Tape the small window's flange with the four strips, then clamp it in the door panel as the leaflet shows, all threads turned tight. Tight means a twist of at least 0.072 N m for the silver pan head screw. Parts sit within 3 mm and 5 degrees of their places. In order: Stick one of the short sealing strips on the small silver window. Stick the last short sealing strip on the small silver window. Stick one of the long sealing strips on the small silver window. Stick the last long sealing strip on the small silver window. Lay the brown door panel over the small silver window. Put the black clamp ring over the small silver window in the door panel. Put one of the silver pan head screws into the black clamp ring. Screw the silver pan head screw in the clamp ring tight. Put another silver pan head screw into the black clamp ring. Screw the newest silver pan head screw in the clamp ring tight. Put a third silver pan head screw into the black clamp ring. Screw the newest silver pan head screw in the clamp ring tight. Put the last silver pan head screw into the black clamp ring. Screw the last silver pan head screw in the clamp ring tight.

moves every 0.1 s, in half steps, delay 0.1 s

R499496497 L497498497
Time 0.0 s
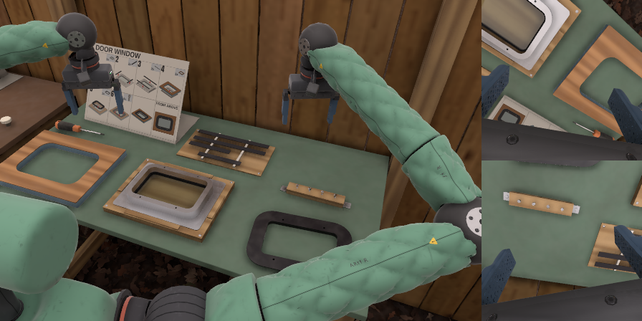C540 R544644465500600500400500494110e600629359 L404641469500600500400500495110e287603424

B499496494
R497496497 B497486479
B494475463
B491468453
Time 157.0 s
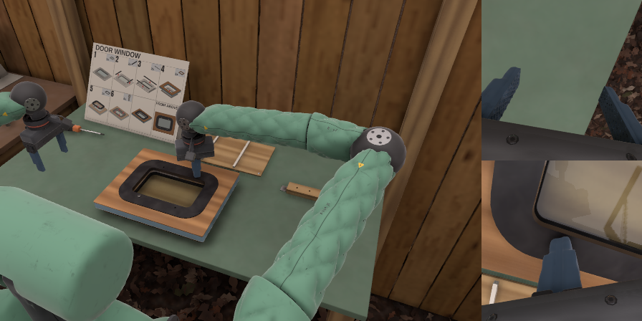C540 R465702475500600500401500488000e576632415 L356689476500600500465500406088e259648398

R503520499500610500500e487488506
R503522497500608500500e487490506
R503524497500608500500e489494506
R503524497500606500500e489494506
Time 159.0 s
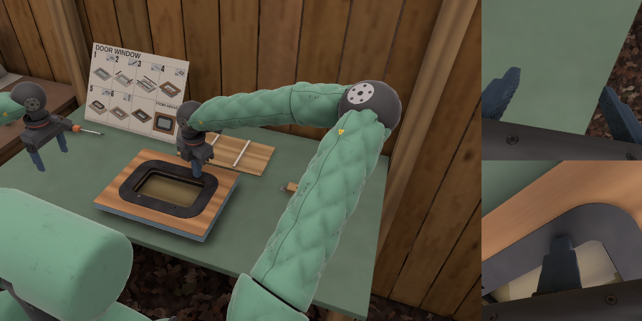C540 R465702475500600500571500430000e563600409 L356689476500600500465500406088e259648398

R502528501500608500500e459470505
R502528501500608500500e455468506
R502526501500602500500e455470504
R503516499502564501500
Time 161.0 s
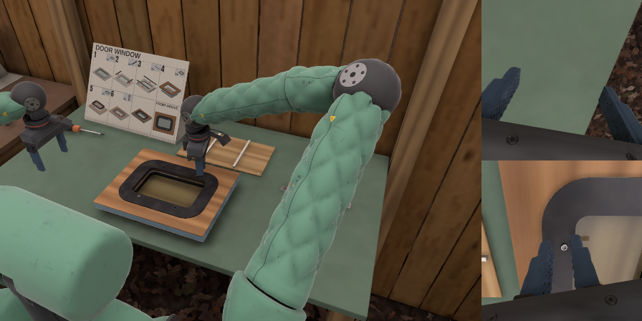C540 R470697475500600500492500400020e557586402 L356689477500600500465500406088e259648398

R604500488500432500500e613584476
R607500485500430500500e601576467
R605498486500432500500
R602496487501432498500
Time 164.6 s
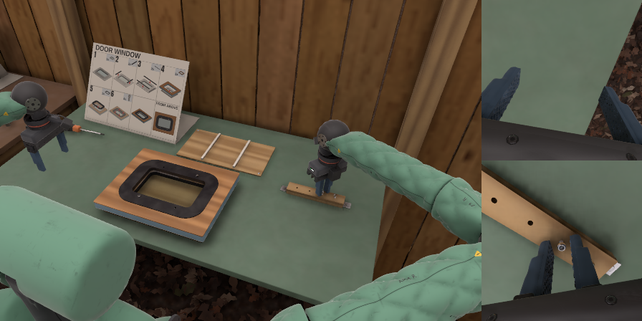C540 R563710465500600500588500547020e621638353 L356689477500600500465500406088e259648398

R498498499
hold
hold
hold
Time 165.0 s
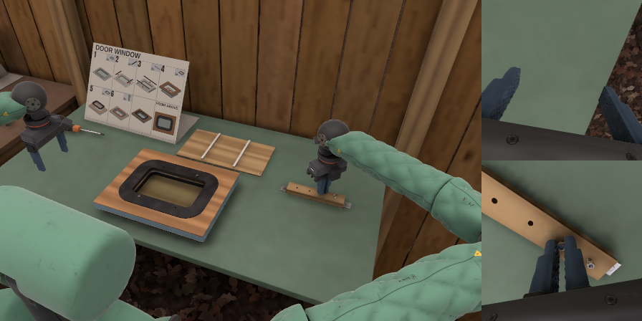C540 R563710465500600500588500547008e621638353 L356689477500600500465500406088e259648398

R501480498
R496460499500498500500
R480436501500486500500
R462424504500470500500e483468526
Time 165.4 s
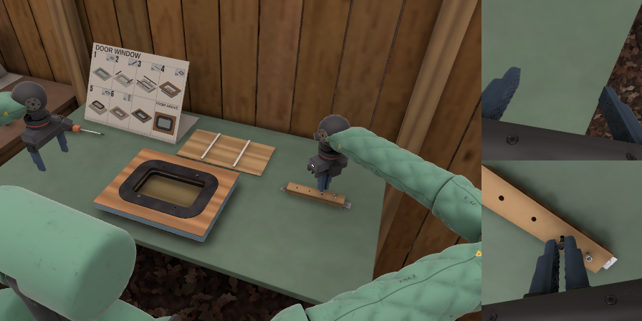C540 R562704465500600500587500549008e621637353 L356689477500600500465500406088e259648398

R434444510500448500500e472462549
R406470514500428500500e468470565
R395490514500420500500e463478576
R395496514500418500500e461482577
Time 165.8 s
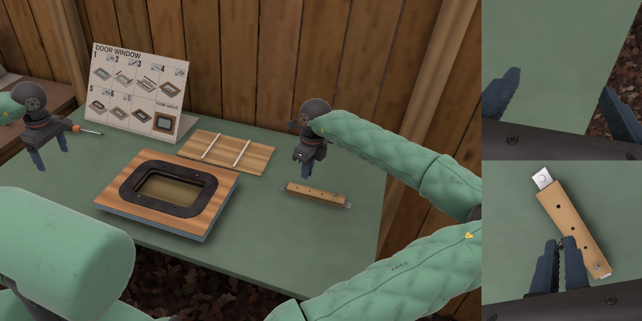C540 R546695468500600500559500581008e616630360 L356689477500600500465500406088e259648398

R395498514500418500500e457486580
R397498515499420502500e455488579
R393496515499416502500e450488581
R395498514502418501500e448496581
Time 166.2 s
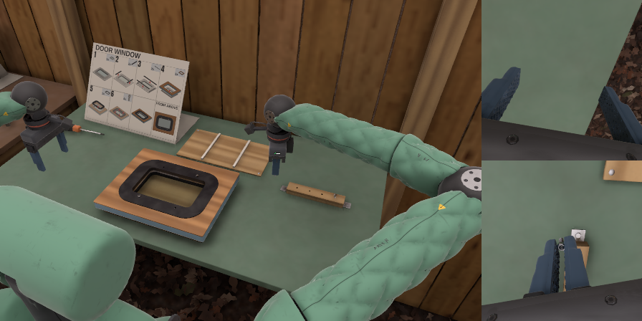C540 R523695472500600500500500600008e608626375 L356689477500600500465500406088e259648398

R395498514502418501500e444498581
R395498514499418502500e439498583
R397496515499418502500e438500581
R397498515500418500500e436506580
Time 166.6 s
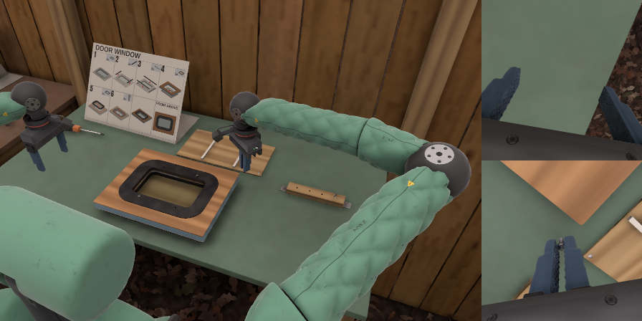C540 R500695475500600500441501581008e597624391 L356689477500600500465500406088e259648398

R397498515502418501500e433508577
R399498516502420501500e430510573
R397496515500418500500e425510574
R395498514500416500500e421516574
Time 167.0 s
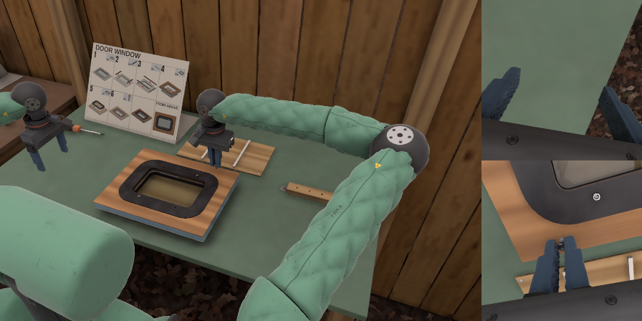C540 R477695479500600500405500531008e583624406 L356689477500600500465500406088e259648398

R397498515499418502500e421518569
R400498514499420502500e420520565
R404496513502424501500e420522561
R409498511502428501500e422522555
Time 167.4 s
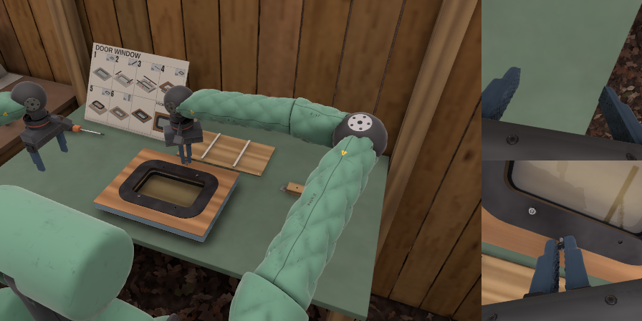C540 R454695483500600499405500470008e566626420 L356689477500600500465500406088e259648398

R423498510500438500500e429522547
R443500507500452500500e443516535
R466506504502472501500e465518523
R487510501502488501500
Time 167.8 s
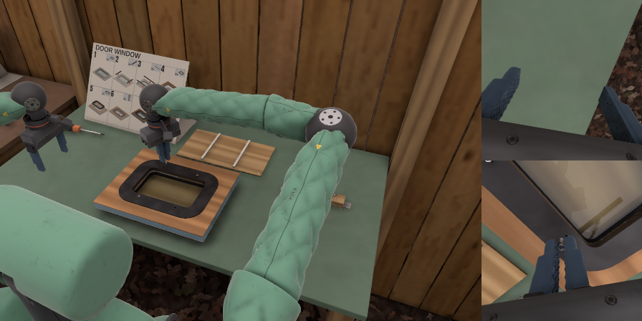C540 R438695485501600500426500433008e552628429 L356689477500600500465500406088e259648398

R498506499
R501500498499498502500
hold
hold
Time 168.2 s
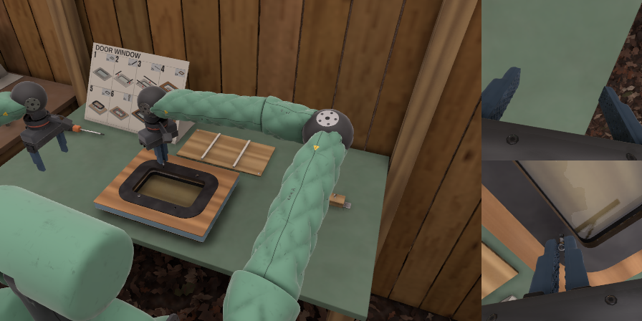C540 R437697486500600500428500430008e551630431 L356689477500600500465500406088e259648398

hold
hold
R503496497
R505496498
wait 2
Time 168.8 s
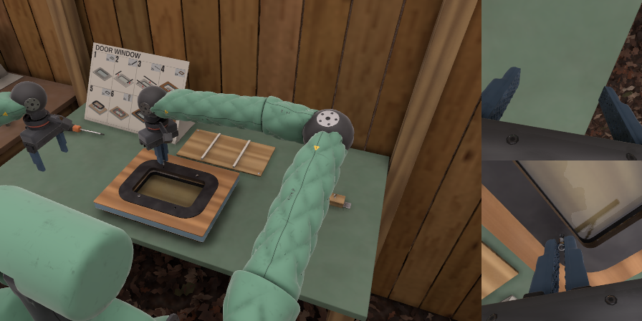C540 R437697486500600500428500430008e551630430 L356689477500600500465500406088e259648398

hold
Re486486503
R501496496e478454496
Re472432489
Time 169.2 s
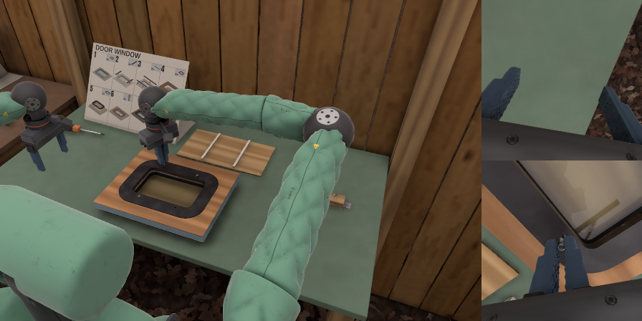C540 R438697486500600500428500430008e551628430 L356689477500600500465500406088e259648398

Re467428487
Re460430486
Re458436486
Re457438485
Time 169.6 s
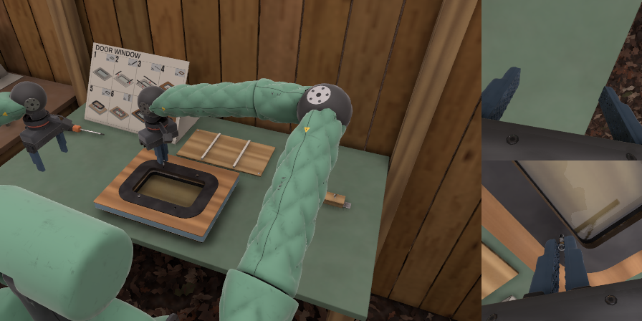C540 R437697485500600500428500430008e546611426 L356689477500600500465500406088e259648398

Re452440485
Re448440486
Re444444484
Re441448485
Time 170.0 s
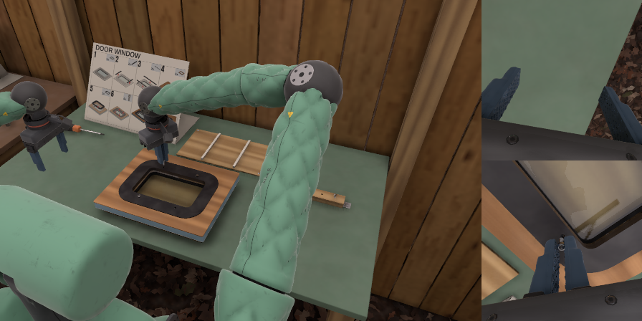C540 R437697485500600500428500430008e537595420 L356689477500600500465500406088e259648398

Re438450484
Re437454486
R503496499e439462486
Re449474493
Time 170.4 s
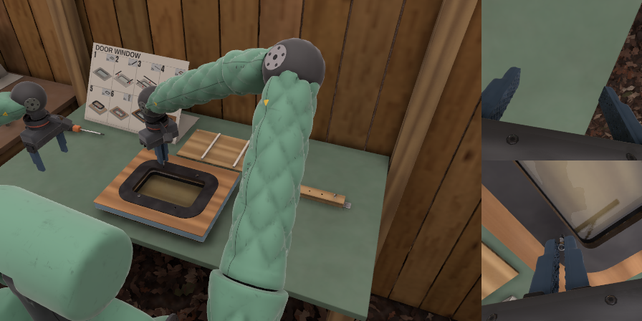C540 R437697485500600499428499430008e525582414 L356689477500600500465500406088e259648398

R503496499
hold
hold
hold
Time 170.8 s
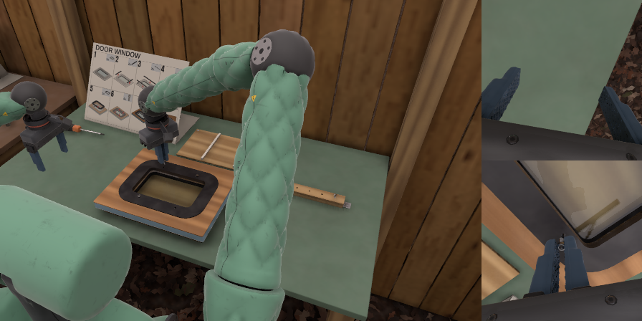C540 R438697486500600499428499430008e520577412 L356689477500600500465500406088e259647398

hold
R499502497503508499500e490514513
R497506497503514499500e491518516
R499510497500510500500e500526522
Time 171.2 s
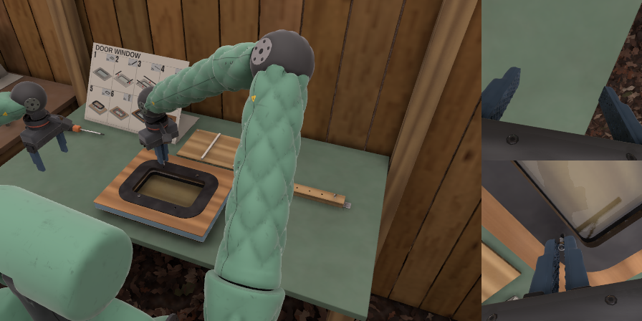C540 R437698486500600500426501433008e519577412 L356689477500600500465500406088e259648398

R501510496500504500500e507530525
R503510497e509532525
R503508499e509532525
R501504498e503524520
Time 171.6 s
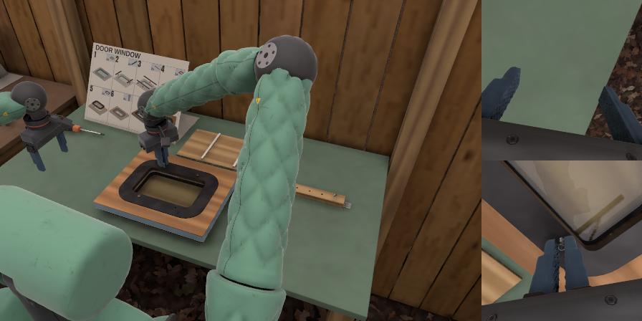C540 R437700486501600500423501436008e521580414 L356689477500600500465500406088e259648398

Re496516516
hold
hold
R501502496e500522517
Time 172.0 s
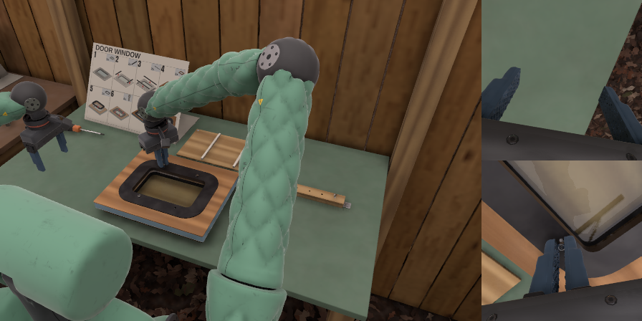C540 R437701486500600501424501436008e523582415 L356689477500600500465500406088e259648398

R501506496e508532523
R503508497e510536523
R501506496500508500500e504530521
R501504498500548500500e481504510
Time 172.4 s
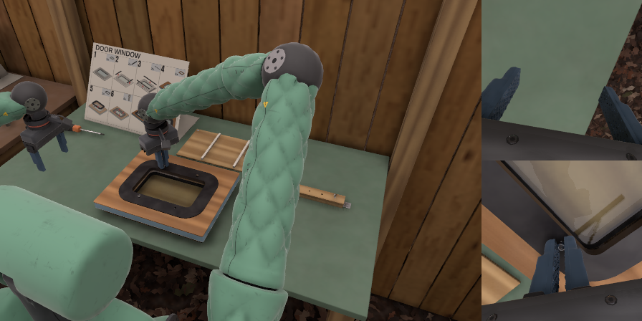C540 R437703486501600501423501436008e525585417 L356689477500600500465500406088e259648398

R501498496501588503500e452478496
R500498496502606501500
R501498496500608500500e430468487
R501498496499610502500e422466484
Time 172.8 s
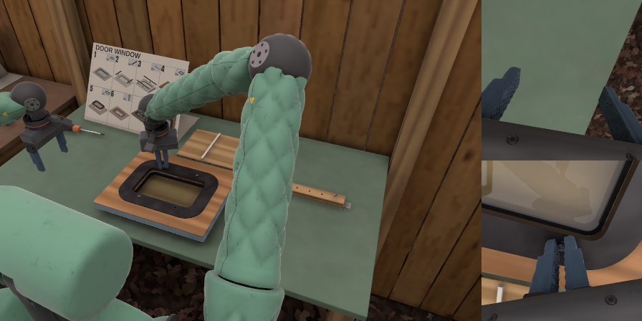C540 R437703486501600501400501496008e519579414 L356689477500600500465500406088e259648398

R501498498501608503500
R501498498502608501500e418474484
R501498498500610500500
R501498498500608500500e435488491
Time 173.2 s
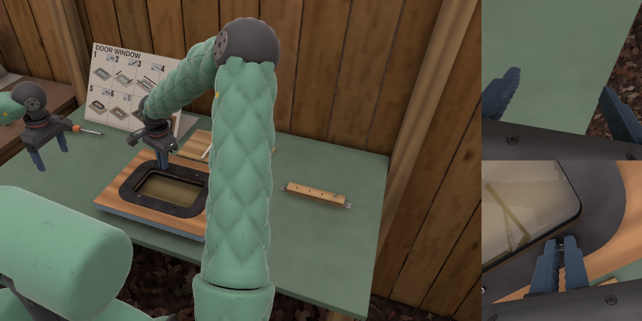C540 R437703486500600500430500571008e503570408 L356689477500600500465500406088e259648398

R501498498502606501500e465502501
R501498498502610501500e486510509
R501498498501610503500e496514516
R501498498501608503500e498514516
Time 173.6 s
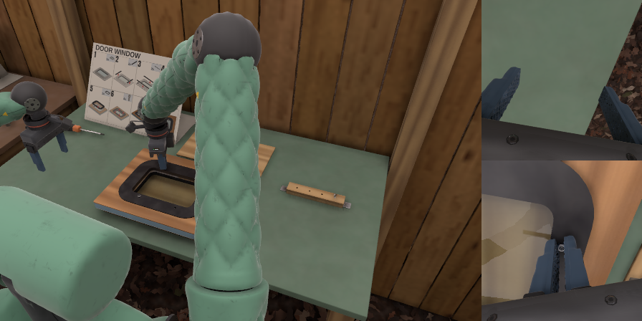C540 R437703486501600500505500600008e495567404 L356689477500600500465500406088e259648398

R501498498502610501500e496514516
R501498498502610501500e496514516
R501498498501606503500e496514516
R501498498501610503500e496514516
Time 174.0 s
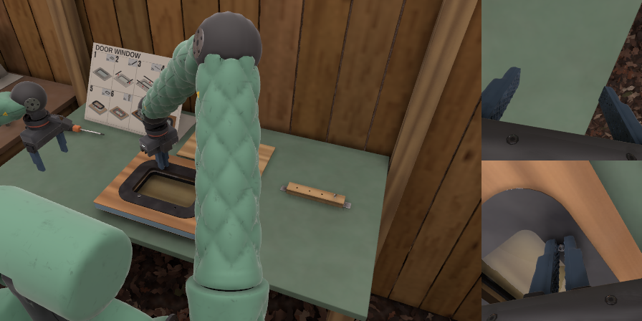C540 R437703486501600501576499565008e495567405 L356689477500600500465500406088e259648398

R501498498501610503500e496514516
R501498498499608502500e498516516
R501498498499610502500e498516516
R501498498502608501500e496514516
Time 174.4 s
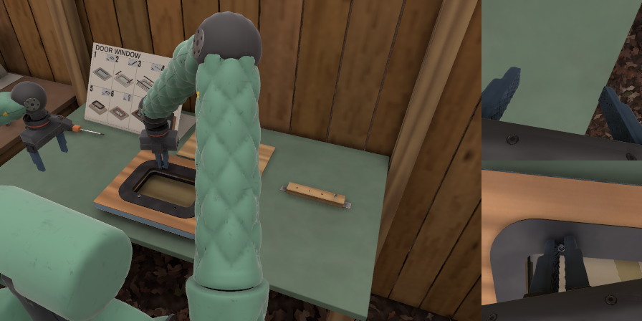C540 R437703486500600500599500487008e495567405 L356689477500600500465500406088e259648398

R501498498502610501500e496514516
R501498498501610503500e496514516
R501498498501610503500e498516516
R501498498499610502500e498516516
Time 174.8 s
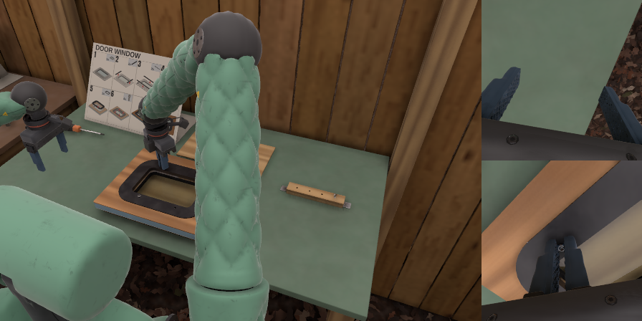C540 R437703486500600501557500418008e495567405 L356689477500600500465500406088e259648398

R501498498499608502500e496516516
R501498498502608501500e496514516
R501498498502602501510e499514514
R501496498501562503509
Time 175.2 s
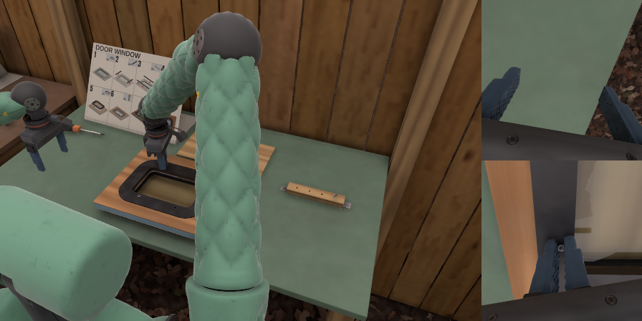C540 R437703486501600501478501402008e495567405 L356689477500600500465500406088e259648398

R501492498
R501492498500502500500
R501494496e500514517
hold
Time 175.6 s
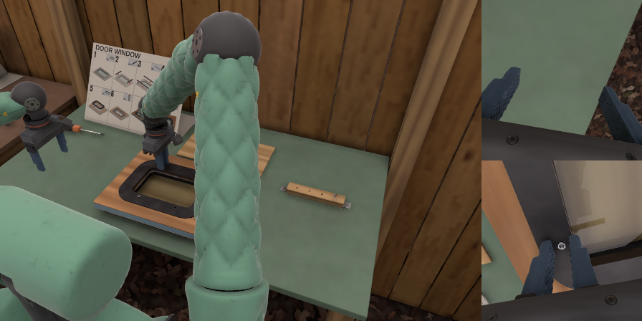C540 R437703486500600501461501408018e495566404 L356689477500600500465500406088e259648398

hold
hold
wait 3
R503498499500456500500
R503498499500412500500
